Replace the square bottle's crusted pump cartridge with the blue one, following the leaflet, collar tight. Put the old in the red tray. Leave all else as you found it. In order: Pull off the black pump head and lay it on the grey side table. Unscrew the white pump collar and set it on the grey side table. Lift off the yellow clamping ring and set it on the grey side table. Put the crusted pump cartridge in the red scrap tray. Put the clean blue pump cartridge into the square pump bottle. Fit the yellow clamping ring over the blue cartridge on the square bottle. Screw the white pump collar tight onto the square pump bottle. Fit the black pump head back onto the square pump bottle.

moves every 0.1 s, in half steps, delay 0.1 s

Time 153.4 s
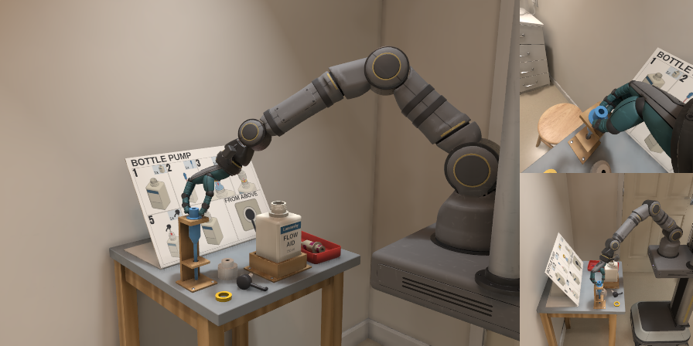C511 R463572501480591463412500547021t513523605i518556606m504557605e566496498

Rt500503500i500495500m500495500
Rt500497500
Ri500499500m500495500
R502502499500500500500t500506499i500497499m500499499
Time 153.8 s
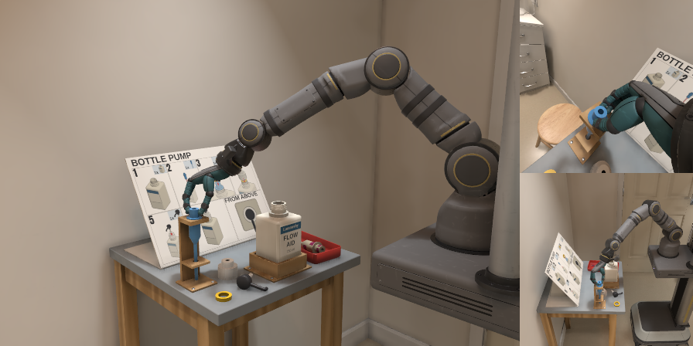C511 R463572501480591463412500547019t513523605i518553606m504555606e566496498

Rt501512498i499493498m500497499
Rt501516496i499491497m500496498
Rt501514496i499491497m500495498
R500492500i500490497m500494498
R500478500
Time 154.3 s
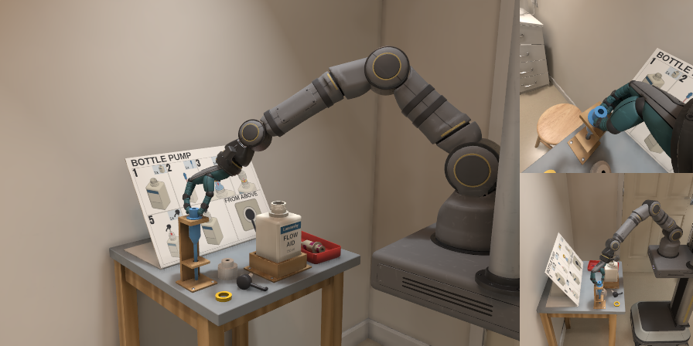C511 R463572501480591463412500547016t512525604i517553605m504555605e566496498

R500448500m500497499
R501412502
R503382500t503512497i499489496
R503366500
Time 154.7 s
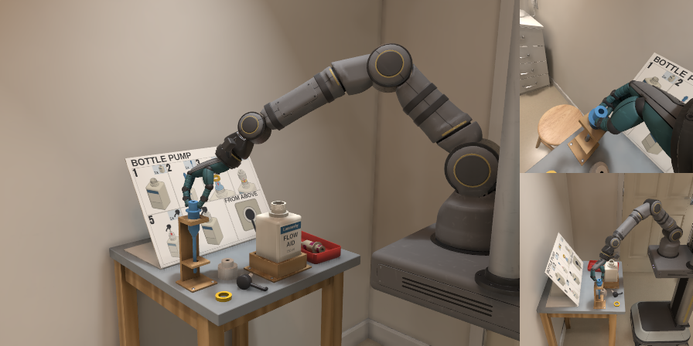C511 R463566501480591463412500547014t511526604i519553606m504551604e568494496

R501360502
R501360502
R505370503t504512496
R512388505500498500500
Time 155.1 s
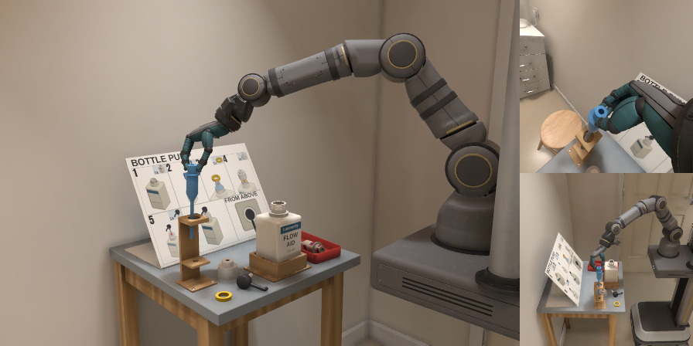C511 R463544501480591463412500547014t511526604i518553606m504551604e572489492

R535410517500494500500
R571426535502490499500
R605442550502484499500
R630456561502480499500
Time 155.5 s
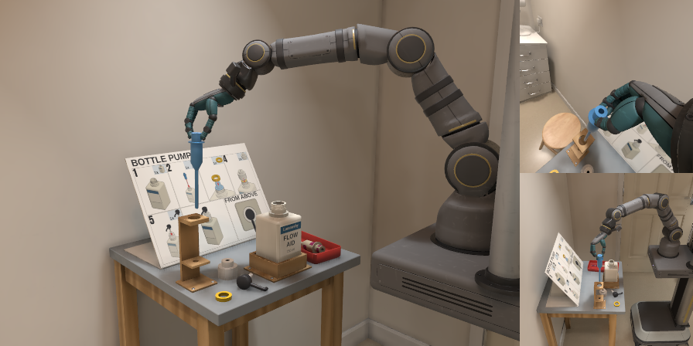C511 R467528503481591463411500545013t512526604i519553606m504551604e577486491

R642472566502476499500t505512497
R649486568502474499500
R646502568502474499500
R638518565502478499500
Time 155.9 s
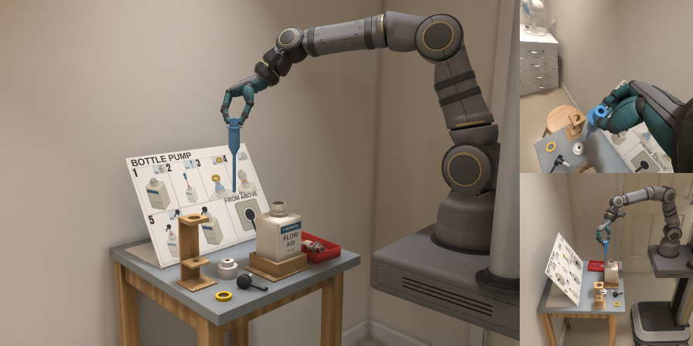C511 R489522513485591462406500535014t513526604i519553606m504551604e591480489

R615532553502482499500
R581542537502488499500
R545542522
R520532512
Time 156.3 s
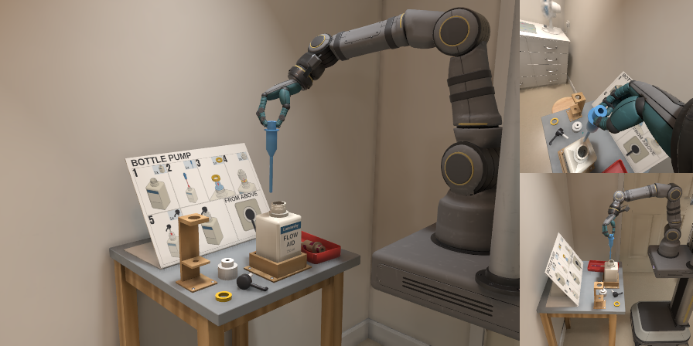C511 R509526521489592462403499525014t513526604i519553606m504551604e599478485

hold
hold
hold
hold
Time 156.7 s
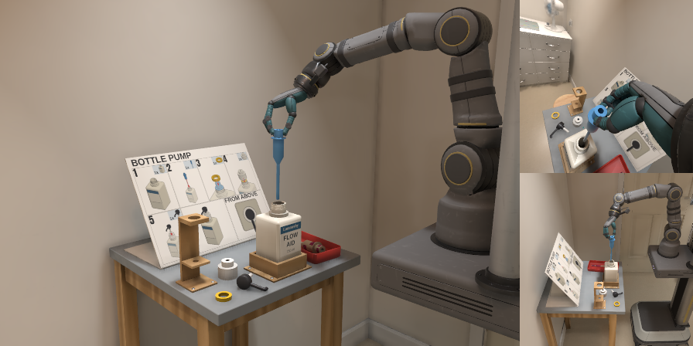C511 R511530522490592462403499523014t513526604i519553606m504551604e599478485

hold
hold
R498500501
hold
hold
R500500500
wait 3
R503514503498500501500
R503534503
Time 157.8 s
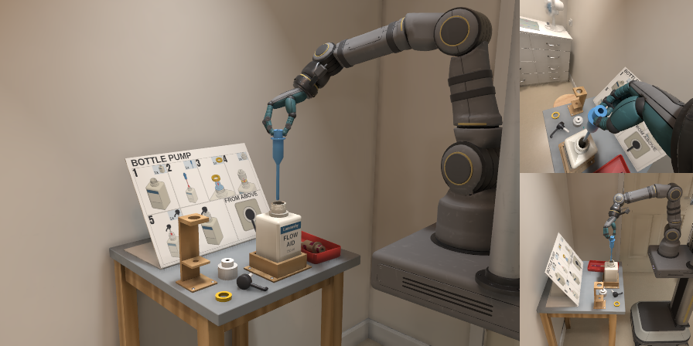C511 R511530522490592462403500523014t513526604i519553606m504551604e599478485

R505562503
R504586505497500500500
R505606503
R503618503
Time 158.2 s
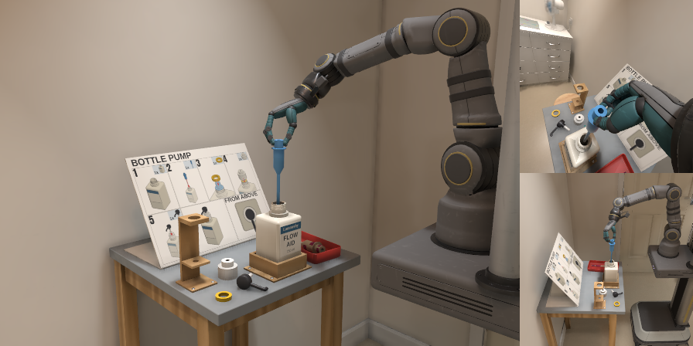C511 R511538522490592461403499523014t513526604i519553606m504551604e598478486

R501606502
R501590502
R501572502
R501564502
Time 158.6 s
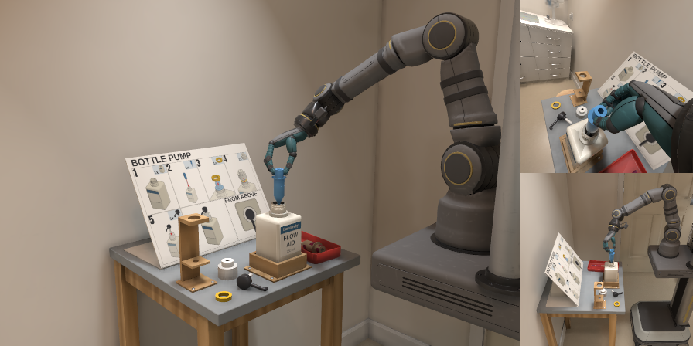C511 R512555523490591460403500523014t514526604i519553606m504551604e595480492

R500558500
R500554500
R500544500t502512496
R501532502
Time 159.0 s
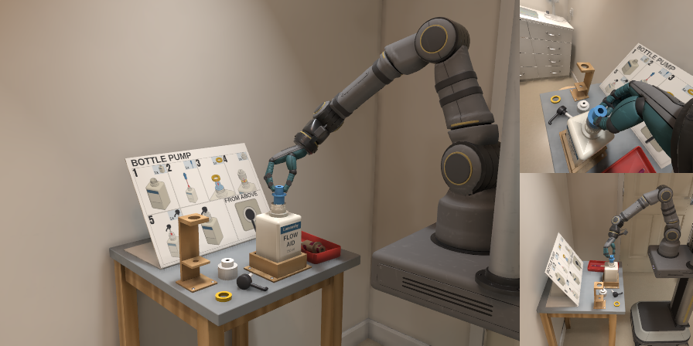C511 R512565523490591460403500523014t514526604i519553606m504551603e593482496

R501518502
Rt502509497i499491497
R500500500t501503499i500497499
R500496500t500499500i500501500m500501500
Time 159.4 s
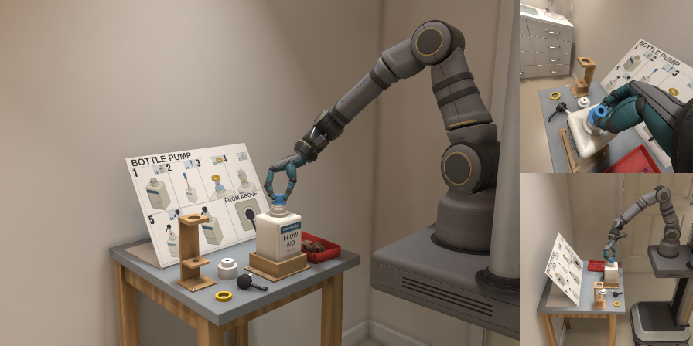C511 R512570523490591460403500523014t513526604i519554606m504551603e592483498

Rt500499500i500501500m500502500
Rt500498500i500501500m500503500
Rt500498500i500502500m500503500
Rt500494500i500506499m500506500
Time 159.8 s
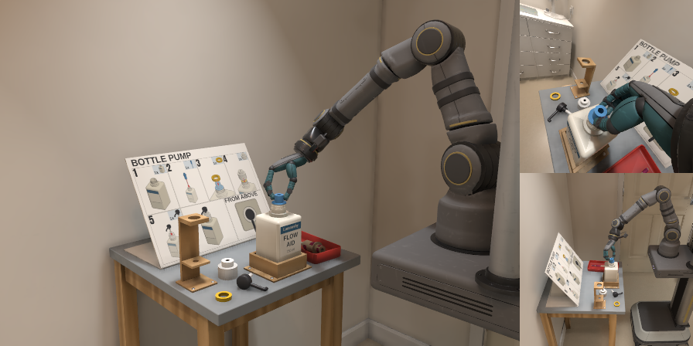C511 R512569522490591460403500523017t513524604i519556606m504553603e592483498

Rt500494500m500506501
Ri499504499m500505501
Rt500498500i499501500
R501488502t500494500i499505500m500507501
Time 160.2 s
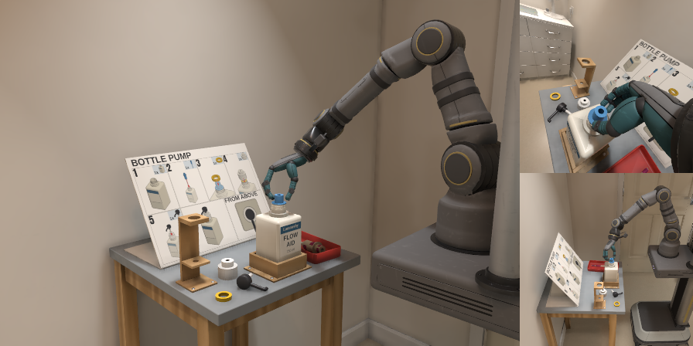C511 R512569523490591460403500523029t513519604i519561605m503559604e592483498

R501474502t500491501i500508501m500510501
R496462495503498500500t500492500
R487464485506498500500i500504500
R469486460509498498500
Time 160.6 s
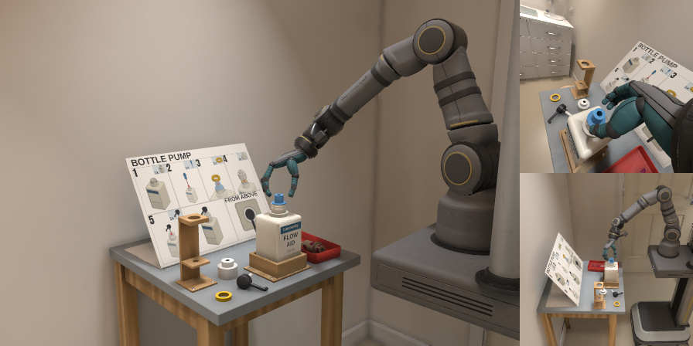C511 R512566523490591461403500523044t512511605i518568606m503568605e593482496

R449516433513498497500
R433548410520496496500
R421572397526494497500
R418588394530492496500
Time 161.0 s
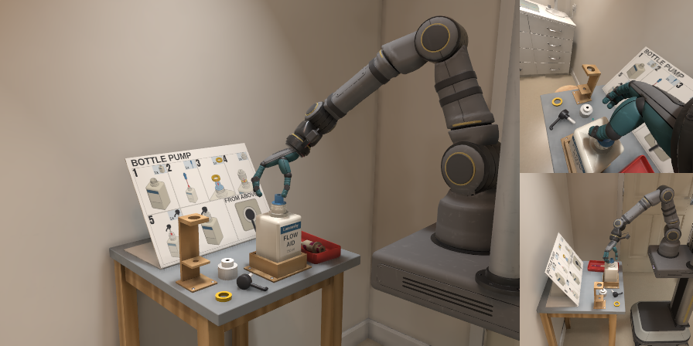C511 R505567514492594467402500522047t512509604i518569605m503569605e591481493

R419598391532492494500
R421604394533494493500
R423608395533494496500
R427612404530494496500
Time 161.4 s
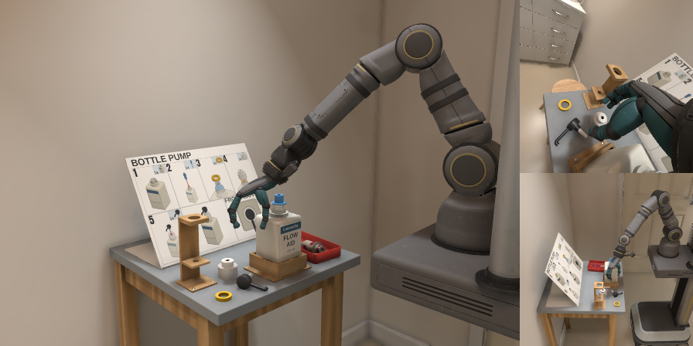C511 R492582498497598482402500518048t512509604i518569605m503569605e579486492

R436614415524494498500
R453600438520496499500
R471578462
R486550483508500501500
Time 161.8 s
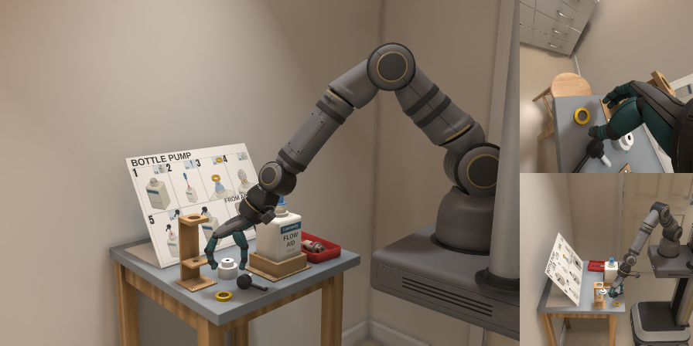C511 R481600483500600496401501514048t512509604i518569605m503569605e561496480

R495528494
hold
hold
hold
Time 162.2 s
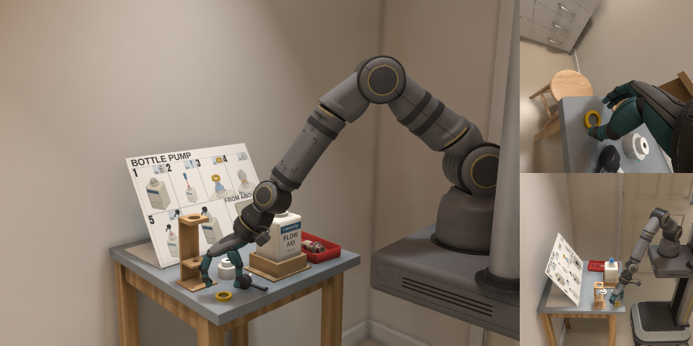C511 R479607481500600500401500514048t512509604i518569605m503569605e557500477

R503506503
R504512505
R504524505
R504532505
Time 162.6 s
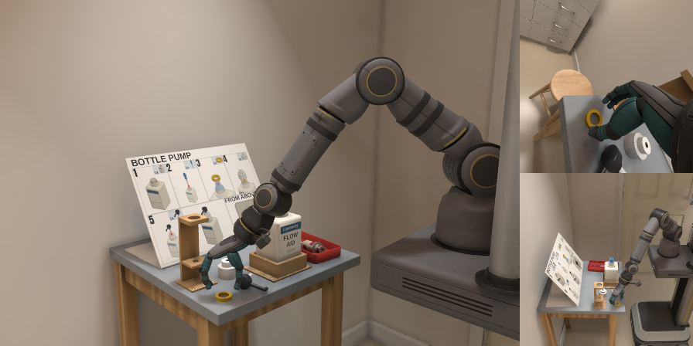C511 R480608481500600500401500514048t512509604i518569605m503569605e556501477

R503530503
R503524503t500504500i500497500m500497500
R500514503t500509500i500492500m500491500
R501508502t500502500i500497500m500497500
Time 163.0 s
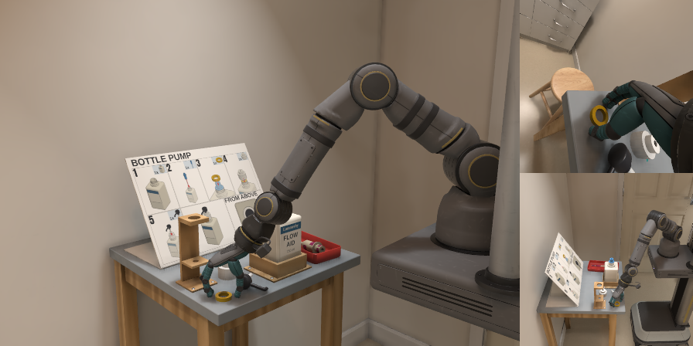C511 R480613481500600500401500514044t513511604i518568605m503568605e554503480

R501504502t500506500i500497500m500499500
Rt501509499i500495499m500498499
Rt501511498i500493499m500497499
Rt501511498m500496499
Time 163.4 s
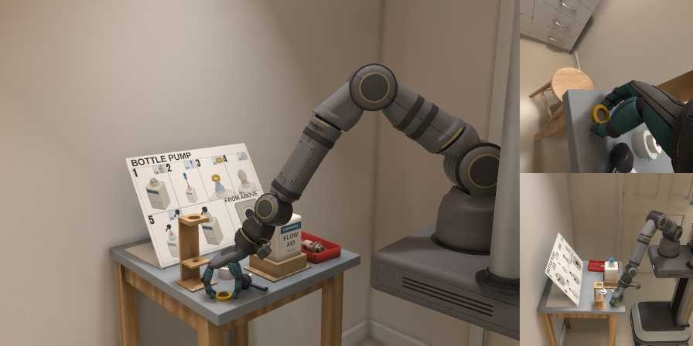C511 R480613481500600500401500514033t513517604i518562605m503564605e554504480

Rt501509499i500495500m500497500
Ri500494499m500496500
Rt500509499
Rt500510498i499493499m500496499
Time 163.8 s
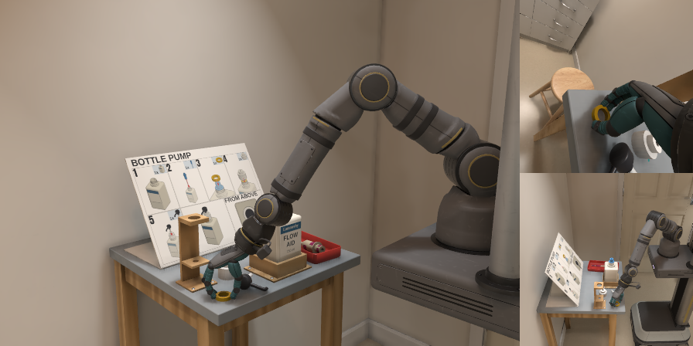C511 R480613482500600500401500514029t513519604i518560605m503562605e554504481

hold
hold
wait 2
R501486502
R502466506500498500500
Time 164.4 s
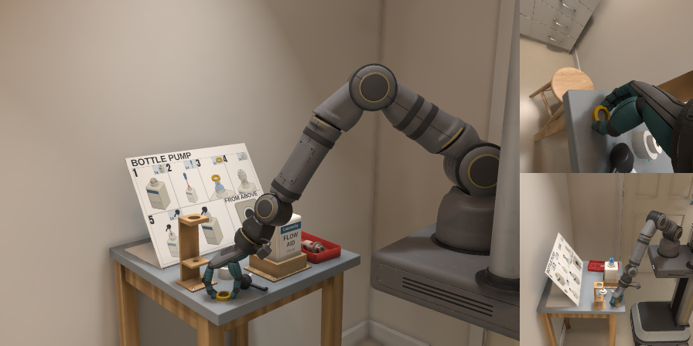C511 R480613481500600500401500514029t512519604i517560605m503561605e554504481

R509426514500492500500t501508499i500495499
R520392527500484500500t501506499i500496499m500497500
R536370546500474500500
R549362561499466498500t500508498i500495499
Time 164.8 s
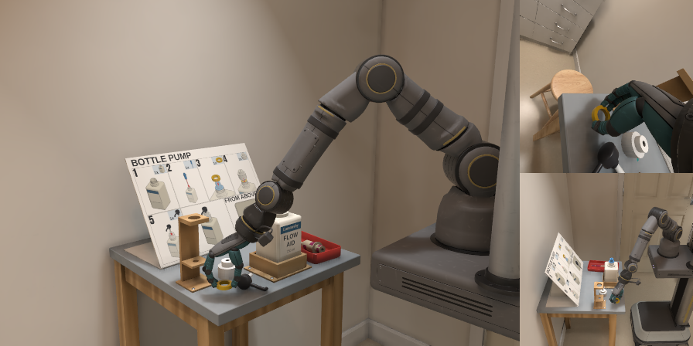C511 R481604483500600500401500511029t513519604i518560605m503561605e559498481

R560366578499458498500t500510498i500494499e609434568
R568370587499452498500t500511498m500496499e610446559
R574380594500448500500
R579386601500444500500t501510498
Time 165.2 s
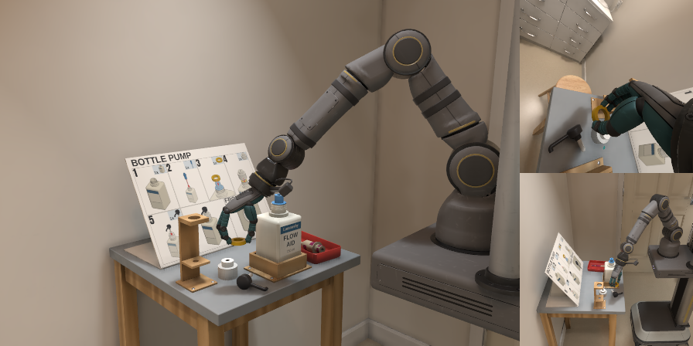C511 R489583493500600500400500490029t513519604i518560605m503561606e575487491

R582396606500446500500i500493499
R583408608500450500500
R576432600499458498500
R568458587499468498500
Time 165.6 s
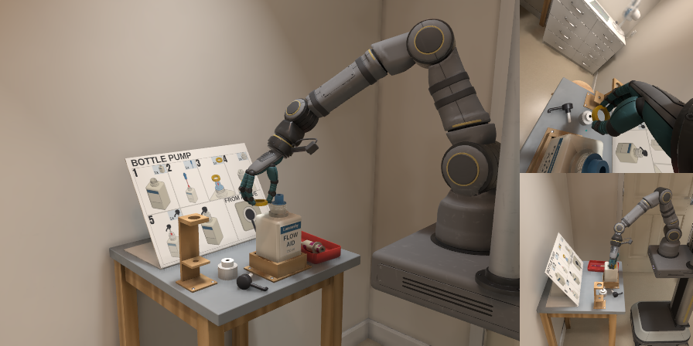C511 R502566509499600500408500462029t513520604i518560605m503561605e588482494

R549488561499478498500
R528508537499486498500
R511516517t500508499i499495499
R504516507t500506499i499496499m501497499
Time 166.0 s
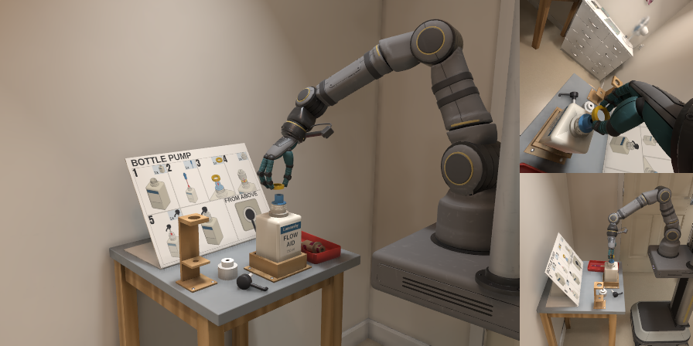C511 R511561521500600500414500448029t513520604i518560605m503561605e591483497

hold
R501506502
hold
hold
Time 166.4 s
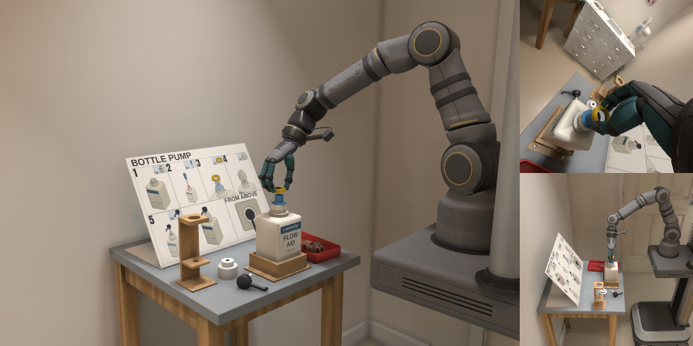C511 R511563521500600500415500447029t513519605i517560605m504561605e591483499

hold
R503502497501500502500
R505504496503500503500
R505508496
R502510499501500504500
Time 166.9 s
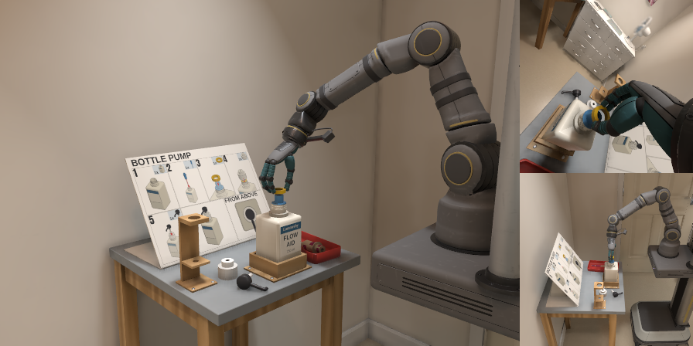C511 R512564521500600500415500447029t513519605i517560605m504561605e591483498

R500514500
R501514502
R501510502
hold
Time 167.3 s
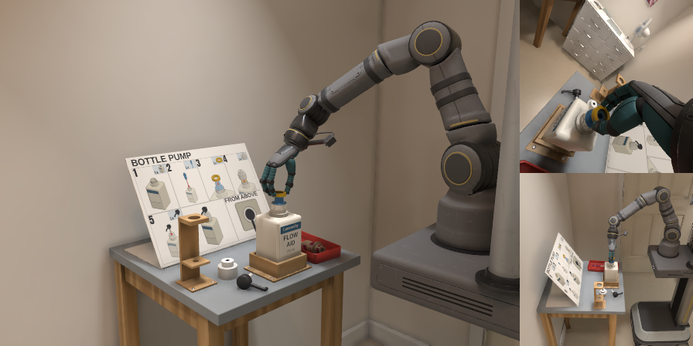C511 R512566521498600501415499447029t513519605i517560605m504561605e591483498

hold
hold
R498506501
R498512501
R498518501
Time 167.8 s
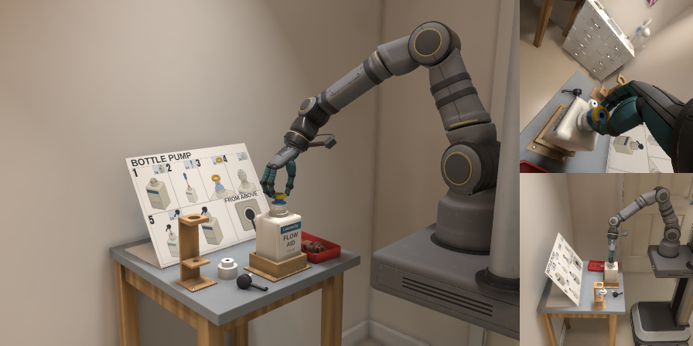C511 R512567521498600501415499447029t513519605i517560605m504561605e591483499

R500520503
hold
Rt500506499i500497499m500498499
R501500502t500502500i500499500m500499500
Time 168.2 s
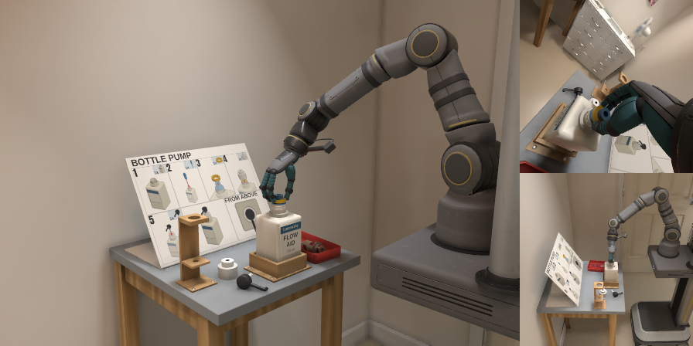C511 R511570521498600501415499447029t513519605i517560605m504561605e590484500

R500496500t500499500i500501500m500501500
Rt500499500i500501500m500501500
Rt500498500i500502500m500502500
Rt500498500i500503500m500503500
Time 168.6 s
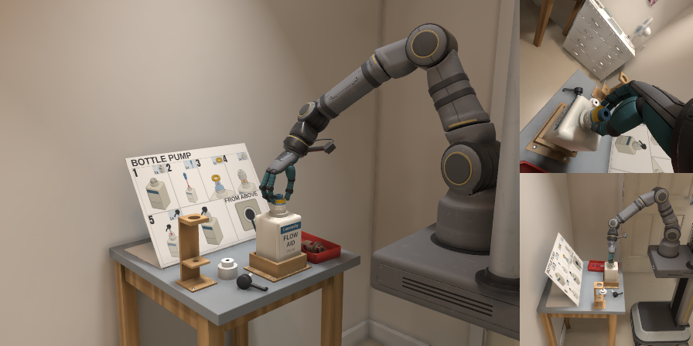C511 R511570521498600501415499447032t512517605i518561605m504563605e590484500

Rt500494500i500505500m500505500
Rt500495500m500503500
hold
hold
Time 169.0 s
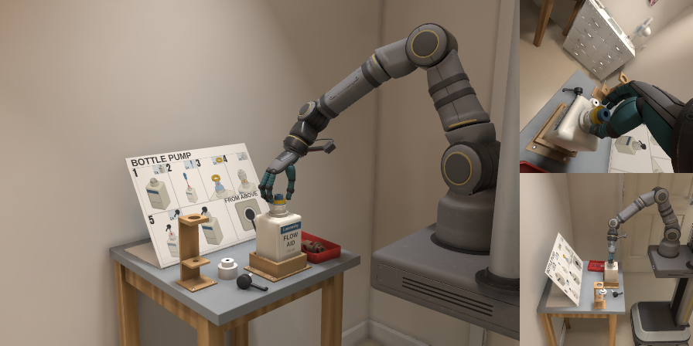C511 R511570521498600501415499447042t512512605i518566605m504567605e590484500

R501484502t500496500i500504500m500504500
R500468503t500493500i500508500m500507500
R494452500500508500500i500507500m500507500
R483446496499518498500
R457452486499538498500
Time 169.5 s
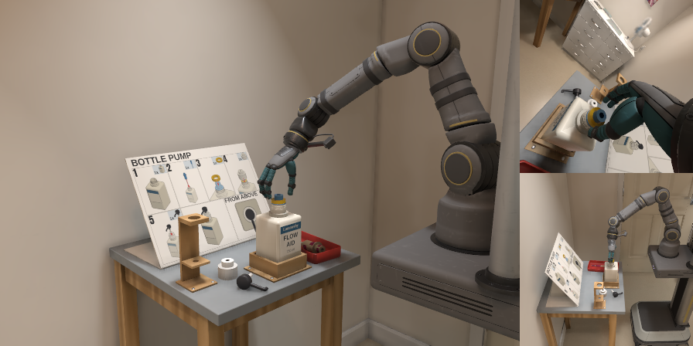C511 R511566521498600501415499448054t512507605i518573605m504573605e591483499

R431464477499558498500
R413492471499580498500
R405520468500594500500
R409544469498600501500
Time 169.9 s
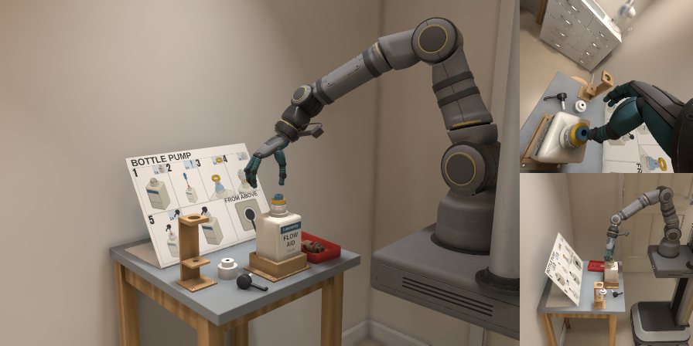C511 R503560518500600501404500473057t512505605i518574605m504574605e590482494

R419564472500596503500
R430574475500592503500
R439594478500586503500
R445616481501586502500
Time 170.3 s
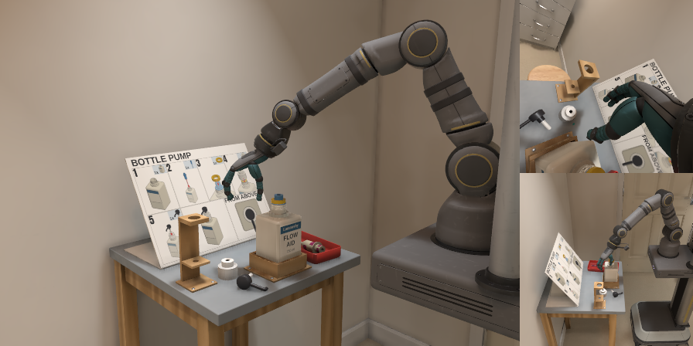C511 R489569514501600499403501526057t512505605i518574605m504574605e580484487

R454632486503578503500
R467638491504564502500
R481622495504546502500
R492596499504530502500
